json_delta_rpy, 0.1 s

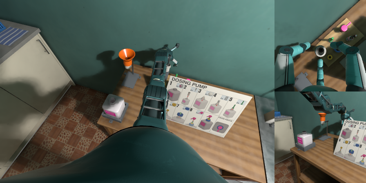R 764 -116 177, 34 -36 -87, -94 -17 -30, 65, tips 0 -41 152, 35 20 153, -35 20 153. Base. Head 8 58. Camera 98 10 838, 52 7 -85, 14 -99 0

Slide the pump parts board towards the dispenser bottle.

{"arm": {"position": {"x": 0.1, "y": 0.0, "z": -8.9}}}
